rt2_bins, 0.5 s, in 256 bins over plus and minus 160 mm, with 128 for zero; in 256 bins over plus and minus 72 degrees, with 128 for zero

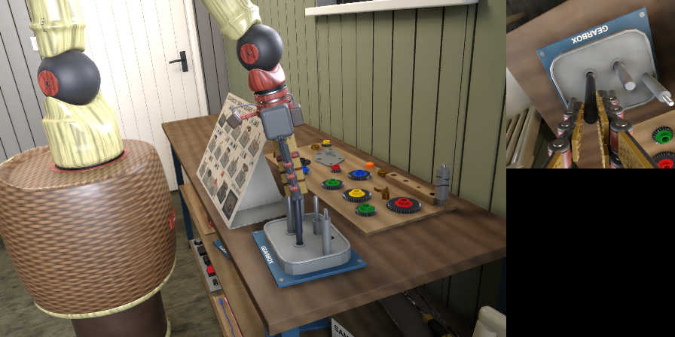R 502 -189 164, 17 -2 -99, 10 100 0, 14. Base. Camera 428 -911 494, -1 93 -36, 99 -3 -10

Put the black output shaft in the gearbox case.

0 128 128 118 128 128 128 241 128 128 128
